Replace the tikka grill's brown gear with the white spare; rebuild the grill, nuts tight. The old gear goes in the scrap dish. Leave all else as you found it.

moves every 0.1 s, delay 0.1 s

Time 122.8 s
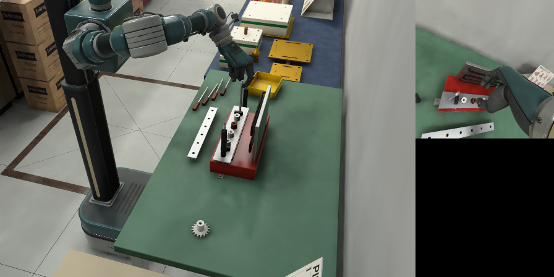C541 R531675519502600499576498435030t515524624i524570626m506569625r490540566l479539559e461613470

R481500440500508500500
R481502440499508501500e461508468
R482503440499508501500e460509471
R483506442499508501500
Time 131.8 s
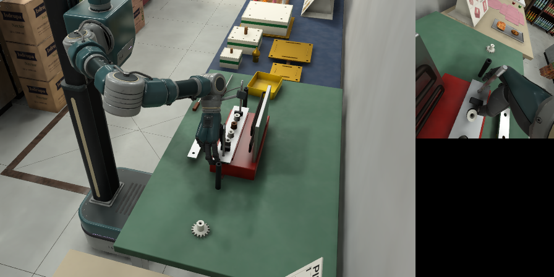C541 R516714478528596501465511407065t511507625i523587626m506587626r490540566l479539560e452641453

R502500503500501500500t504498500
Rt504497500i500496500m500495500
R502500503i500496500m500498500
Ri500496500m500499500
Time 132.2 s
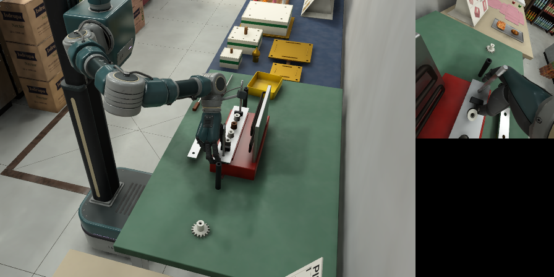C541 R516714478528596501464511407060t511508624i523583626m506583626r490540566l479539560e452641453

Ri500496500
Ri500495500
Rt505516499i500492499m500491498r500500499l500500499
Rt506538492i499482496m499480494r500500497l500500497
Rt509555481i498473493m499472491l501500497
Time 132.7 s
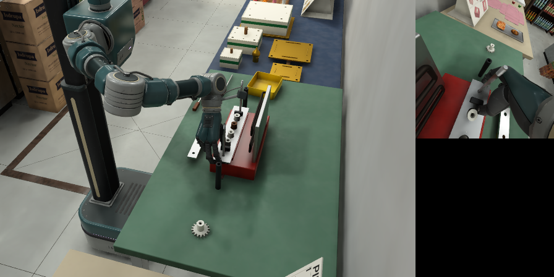C541 R516714478528596501464511407057t511509624i524580626m506583626r490540566l479539560e452641453

Rm499472491r500500497
Rt510555478i497473493m499467489r500500497l501501497
R500500501501500499500
R500500501501500498500r500500497l500500498
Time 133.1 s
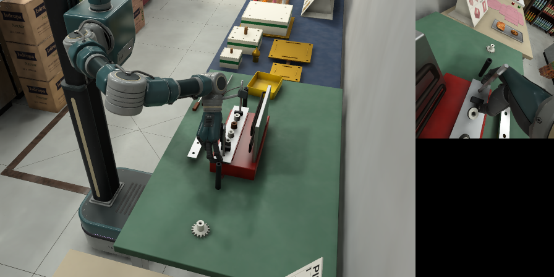C541 R517714479528596500464510407052t510513624i524576625m506583625r490540562l479539556e453641454

R500499501502500497500m499466488r500500497l500500498
R499498501502500496500
R499496501502500495500
R499494501503500495500r500501498l500501498
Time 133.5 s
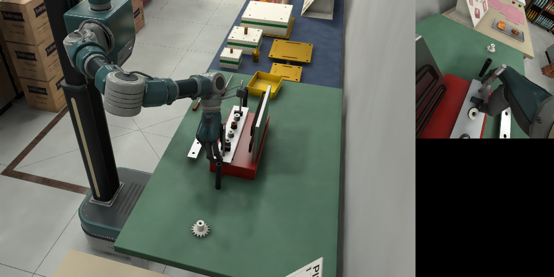C541 R517714479531595500465512407052t510513624i524576625m507583625r490540558l479540553e451641453

R500491502503500496500
R500487502
R500486502r499501499l500501499
hold
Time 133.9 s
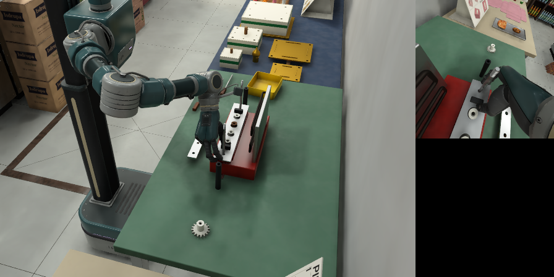C541 R517712479534594501465514407052t510513624i524576625m507583625r491541557l479541551e450640452

hold
Rr500502499
hold
R500494501
R500485500500500498500
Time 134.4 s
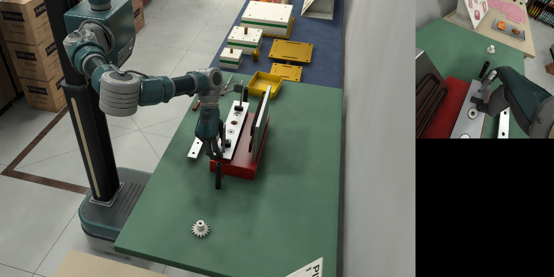C541 R517710479534594501465514407052t510513624i524576625m507583625r490543556l478541551e449640452

R500475500
R500468500500500498500
R500463501
R500457501
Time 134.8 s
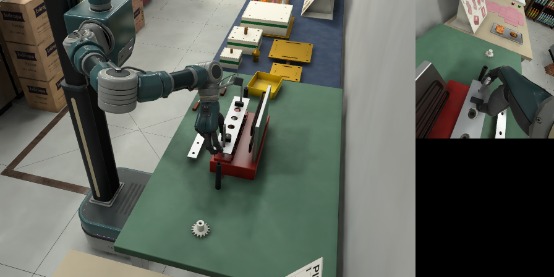C541 R517702478535594499465513407052t510512624i524576625m507583625r490543555l478541551e448636452

R500455501
R499456501e490479500
R497460500e488477500
R492464497502500499500e484477499
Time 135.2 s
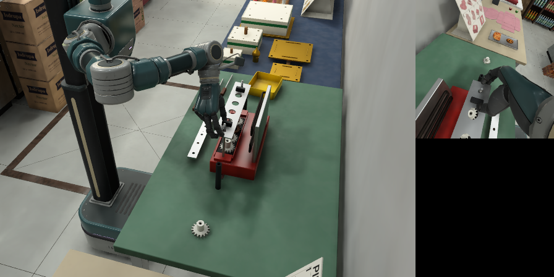C541 R517685478535594499465512407052t510512624i524576625m507583625r490543555l478541551e446629452

R483476490502502499500e476480495
R471490481502503499500e465492488
R463501475502503499500e458506483
R459505473502503499500
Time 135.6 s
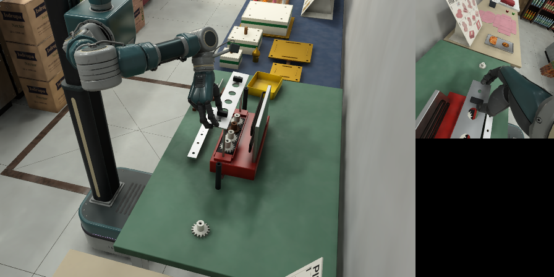C541 R510676474536593498463513408052t510512624i524576625m507582625r490543555l478541551e437621450

R460505473501503499500t512555478
R460507474501503500500
R461509474501503500500
R462512475501504500500
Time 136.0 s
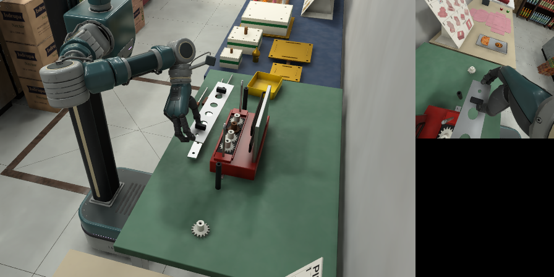C541 R492679460536593496458513410052t512512625i524576626m507582625r490543555l478541551e413631442

R463516475501504500500
R464519476501504500500
R464522477501504500500
R466524478501504499500
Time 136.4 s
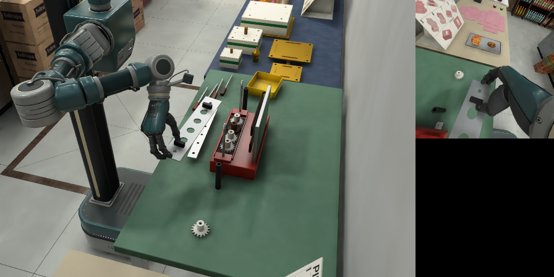C541 R477687449535593494453512412052t512512625i524576626m507582625r490543555l478541551e395644441

R467527478500503499500
R468529479500503499500
R469529480501504500500
R469529480501504500500
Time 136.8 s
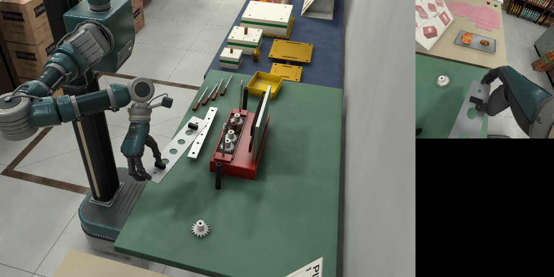C541 R463700439535593491449511414052t512512625i524576626m507582625r490543555l478541551e378654446

R469530480501504499500e464510517
R469530480501503499500t509555477m499468489e467507518
R471529481501503499500e472506517
R477529485501503499500e479504513
